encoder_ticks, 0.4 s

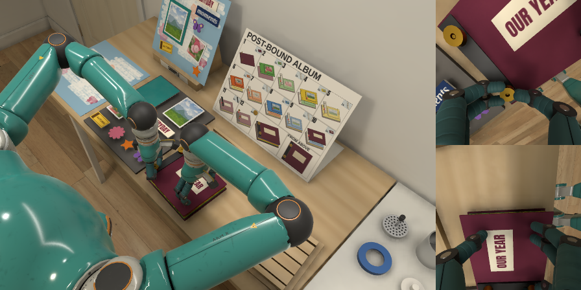R joints 111 55 -79 117 93 -83 -87, 427 -78 48, 0 1 -100, -99 12 1, 72, tips 0 -44 145, 12 45 146, -12 44 146. L joints 115 54 -85 122 -88 78 -47, 397 69 38, 1 -1 -100, -76 -65 0, 11, tips 0 16 129, 12 -13 130, -12 -12 130. Torso joints 388. Base. Camera 45 -484 963, 46 41 -79, 66 -75 1
3315,2679,1144,3375,3103,1108,1055,72,0,-44,145,12,45,146,-12,44,146,3355,2667,1082,3439,1044,2941,1513,11,0,16,129,12,-13,130,-12,-12,130,388,0,0,2048

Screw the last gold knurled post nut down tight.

3309,2679,1137,3382,3086,1114,1061,73,0,-45,145,12,45,147,-12,45,146,3350,2668,1091,3436,1045,2947,882,0,0,6,124,12,-4,126,-12,-3,126,387,0,0,2048
